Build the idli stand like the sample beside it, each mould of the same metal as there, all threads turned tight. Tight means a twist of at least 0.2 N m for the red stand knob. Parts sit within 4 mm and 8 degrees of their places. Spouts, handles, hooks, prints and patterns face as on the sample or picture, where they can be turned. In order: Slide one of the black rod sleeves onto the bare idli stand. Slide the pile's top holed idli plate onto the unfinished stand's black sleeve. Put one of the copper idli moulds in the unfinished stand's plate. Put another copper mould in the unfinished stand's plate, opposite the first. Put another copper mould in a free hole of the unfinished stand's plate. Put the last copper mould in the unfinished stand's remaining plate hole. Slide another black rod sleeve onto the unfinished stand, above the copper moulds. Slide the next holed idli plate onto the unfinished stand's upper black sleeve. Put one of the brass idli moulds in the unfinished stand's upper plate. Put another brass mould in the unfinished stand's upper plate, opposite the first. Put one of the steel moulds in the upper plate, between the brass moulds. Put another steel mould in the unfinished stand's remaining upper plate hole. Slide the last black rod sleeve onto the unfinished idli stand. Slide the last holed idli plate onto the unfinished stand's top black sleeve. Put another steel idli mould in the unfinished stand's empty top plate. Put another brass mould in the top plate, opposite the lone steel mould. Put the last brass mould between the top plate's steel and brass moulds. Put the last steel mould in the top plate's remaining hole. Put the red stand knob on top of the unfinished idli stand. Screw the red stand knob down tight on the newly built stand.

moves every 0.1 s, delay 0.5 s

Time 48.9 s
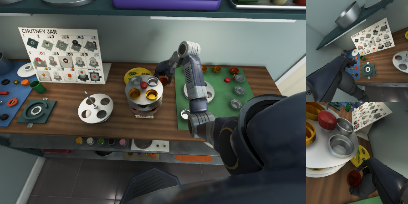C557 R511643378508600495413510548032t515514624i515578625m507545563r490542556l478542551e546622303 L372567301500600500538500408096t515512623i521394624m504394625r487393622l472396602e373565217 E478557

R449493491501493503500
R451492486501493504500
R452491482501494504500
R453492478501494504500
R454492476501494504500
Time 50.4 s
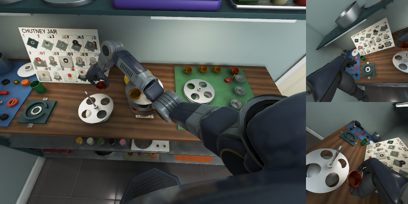C557 R431635360500600501401500511032t515514624i515578625m507545563r490542556l478542551e513606312 L372567301500600500538500408096t515512623i521394624m504394625r487393622l472396602e373565217 E478557

R500508497
R501505499
hold
hold
hold
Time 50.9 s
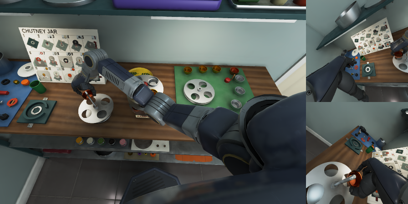C557 R418638349500600500400500505032t515514624i515578625m507545563r490542556l478542551e507605309 L372567301500600500538500408096t515512623i521394624m504394625r487393622l472396602e373565217 E478557

hold
hold
hold
R502498500
hold
hold
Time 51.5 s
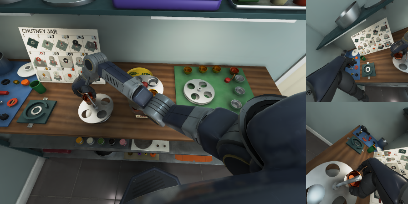C557 R418641349500600500400500504032t515514624i515578625m507545563r490542556l478542551e507605308 L372567301500600500538500408096t515512623i521394624m504394625r487393622l472396602e373565217 E478557

R502499499
R502500499
R501505498
R500510498
R501512498
R501512498
R501509499
R501506499t501510499i501491499
Rt500503500i500497500
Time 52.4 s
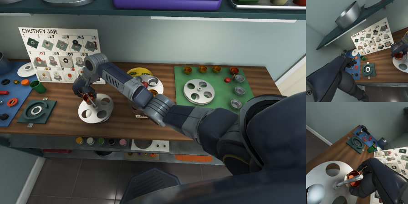C557 R418643348500600500400500504032t515514624i515578625m507545563r490542556l478542551e507606308 L372567301500600500538500408096t515512623i521394624m504394625r487393622l472396602e373565217 E478557

R502502499t500499500i500501500
Rt500498500i500502500
Rt500497500i500503500
Rt500496500i500504500
Ri500504500m500499505r500500503l500499501
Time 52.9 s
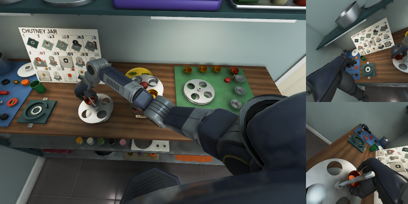C557 R418648348500600500400500504032t515514624i515578625m507545563r490542556l478542551e507607307 L372567301500600500538500408096t515512623i521394624m504394625r487393622l472396602e373565217 E478557

Rm500500506r500499504l500498505
R501494499t500498500i500503500m500500506r500500505l500499504
R501485499m500500505r500500504l500499503
R502474499m500499505r500500503l501500502
R503465500
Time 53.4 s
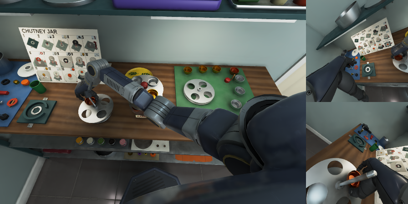C557 R418648348500600500400500504039t515510624i515583625m507545563r490542556l478542551e507607307 L372567301500600500538500408096t515512623i521394624m504394625r487393622l472396602e373565217 E478557

R506457501500501500500r500500502l500500502
R509451503500502500500l500500502
R514449504499503500500
R520449506499505500500r500499501
R527454509500507500500l501500501e508491514
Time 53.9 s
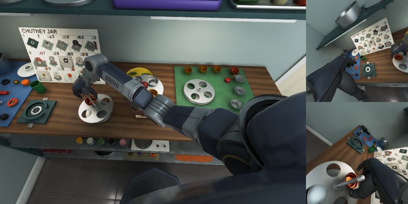C557 R418641348500600500400500504042t515508624i515586625m507544573r490542563l478540556e507606307 L372567301500600500538500408096t515512623i521394624m504394625r487393622l472396602e373565217 E478557

R535461512500508500500r500499501
R542470515500510500500r500499501
R547479517500511500500
R550489517500512499500
R552497515499513500500
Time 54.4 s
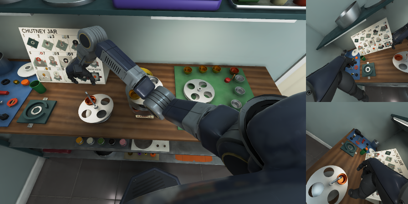C557 R425614351500600500401500511043t515507624i515586625m507544574r490541565l478540559e507601312 L372567301500600500538500408096t515512623i521394624m504394625r487393622l472396602e373565217 E478557

R553502509499513500500
R554507502500513499500
R554509497500512499500
R554510494500512500500
R553511492500512500500
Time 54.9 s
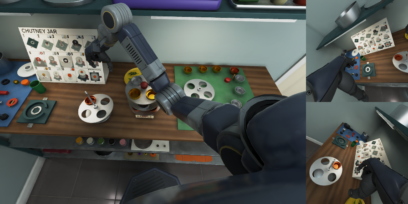C557 R448602360500600501405500531043t515507624i515586625m507544574r490540566l479540559e516602317 L372567301500600500538500408096t515512623i521394624m504394625r487393622l472396602e373565217 E478557

R553512491500513499500
R553512491499513499500
R554512492499512500500
R553512492500512500500
R553511491500512499500
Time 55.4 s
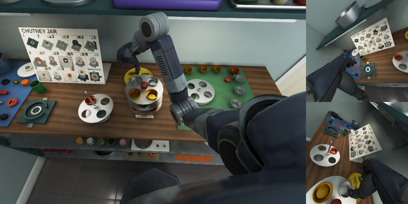C557 R477607360499600501415499553043t515507624i515586625m507544574r490540566l479540559e530614312 L372567301500600500538500408096t515512623i521394624m504394625r487393622l472396602e373565217 E478557

R553511491500512499500
R553511492500512500500
R553512492499512500500
R553512492499513499500
R553511491500513499500
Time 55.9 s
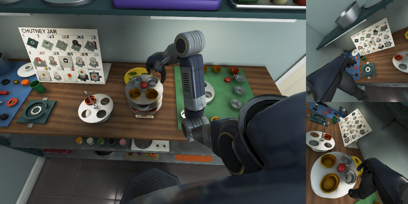C557 R506613355499600501430499572043t515507624i515586625m507544574r490540566l479540559e541624299 L372567301500600500538500408096t515512623i521394624m504394625r487393622l472396602e373565217 E478557

R553511491500512500500
R553511492500512500500
R553511492500513499500
R553511492500513499500
R553512491500512500500
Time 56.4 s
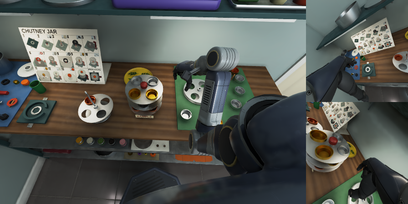C557 R534620351500600500449500586043t515507624i515586625m507544574r490540566l479540559e547630287 L372567301500600500538500408096t515512623i521394624m504394625r487393622l472396602e373565217 E478557

R553512491500512500500
R553511492500513499500
R553511492500513499500
R553511491500512500500
R553511491500512500500
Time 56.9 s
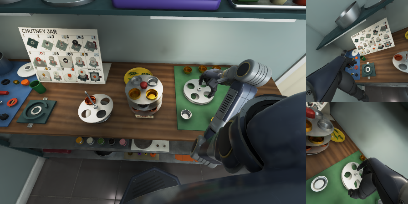C557 R563626347500600500471499596043t515507624i515586625m507544574r490540566l479540559e549631280 L372567301500600500538500408096t515512623i521394624m504394625r487393622l472396602e373565217 E478557

R553511492500513499500
R553511492500513499500
R552512491500513500500
R549513491500512500500
R544514493500510499500
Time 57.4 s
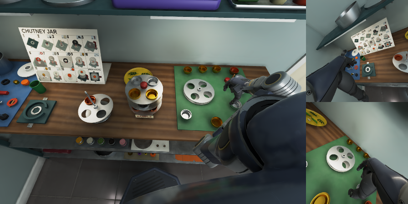C557 R592632343499600500494499600043t515507624i515586625m507544574r490540566l479540559e552631280 L372567301500600500538500408096t515512623i521394624m504394625r487393622l472396602e372565218 E478557

R536516494500508499500
R525518496500506499500
R516518497500504499500
R508515498500503499500
R504511498
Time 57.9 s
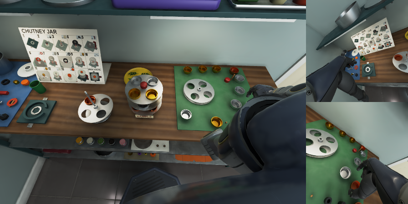C557 R619639338499600500517500598043t515507624i515586625m507544574r490540566l479540559e559629285 L372567301500600500538500408096t515512623i521394624m504394625r487393622l472396602e372565218 E478557

R501507499
R500504499
hold
hold
hold
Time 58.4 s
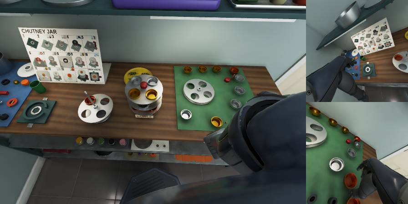C557 R630648337500600500526500597043t515507624i515586625m507544574r490540566l479540559e562628285 L372567301500600500538500408096t515512623i521394624m504394625r487393622l472396602e372565218 E478557

hold
hold
R499500499
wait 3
R501507500
R501514500t500503500i500496500
R500514499t500504500i500495500
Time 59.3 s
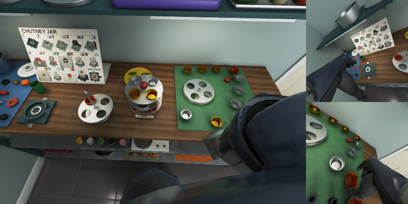C557 R629650337500600500526500597043t515507624i515586625m507544574r490540566l479540559e561628285 L372567301500600500538500408096t515512623i521394624m504394625r487393622l472396602e372565218 E478557

R500510499t500504500i500495500
Rt500504500i500495500
Rt500504500i500495500
R501500500t500499500i500499500
Rt501503500i501496500
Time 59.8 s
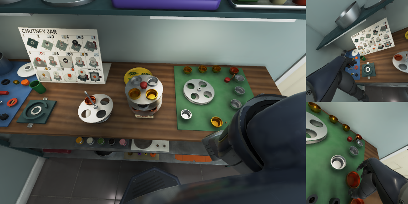C557 R630654337500600500526500597040t515509624i515584625m507544574r490540566l479540559e560629284 L372567301500600500538500408096t515512623i521394624m504394625r487393622l472396602e372565218 E478557

Rt501508499i501492499m500500498r500500498l500500498
Rt501512499i501489499m500500497r500500497
R500498499m500500497r500500497l500500497
R498490498t500513499i500488499m500500497r500500497
R494482498i501488498m500500497r500500497l501501498
R484478496500499501500m500500497r500500497l501501498
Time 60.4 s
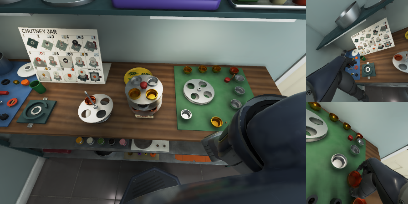C557 R630656337500600500526500597035t515511625i515579626m507544574r490540566l479540559e560629283 L372567301500600500538500408096t515512623i521394624m504394625r487393622l472396602e372565218 E478557

R472478494499498501500m500500497r500500497l500501498
R460479493499497500500
R452482495499497500500m500500497r500501497l500500498
R449485499499497501500
R448487504498496501500t502513499m500500497l500501498
